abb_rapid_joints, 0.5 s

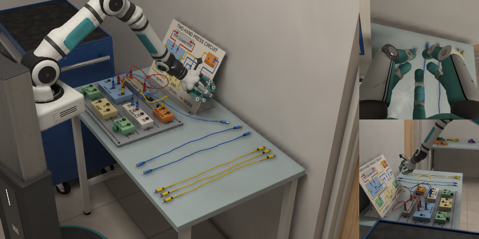R joints 9 50 98 65 -27 65, 736 -216 145, 55 -51 -66, -77 -61 -18, 29, tips 0 -22 146, 21 -7 147, 13 18 146, -13 18 147, -22 -7 147. Torso joints 793. Base. Camera -770 -1561 1346, 58 59 -55, 71 -70 0
MoveAbsJ [9.3,50.4,98.0,64.9,-27.3,65.1], vmax, fine, tool0;
g_MoveTo 28.9;
Set_thumb [0.0,-22.4,146.5];
Set_index [21.5,-7.1,146.9];
Set_middle [12.9,18.2,146.3];
Set_ring [-13.2,18.4,146.7];
Set_little [-21.6,-7.2,146.6];
Set_torso [792.9];
Set_base [0.0,0.0,0.0];

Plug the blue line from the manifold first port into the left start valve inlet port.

MoveAbsJ [8.3,64.1,82.1,90.2,-32.0,56.2], vmax, fine, tool0;
g_MoveTo 29.5;
Set_index [20.7,-7.0,146.5];
Set_middle [12.7,17.6,146.4];
Set_ring [-13.7,18.8,146.1];
Set_base [0.1,-0.2,0.0];
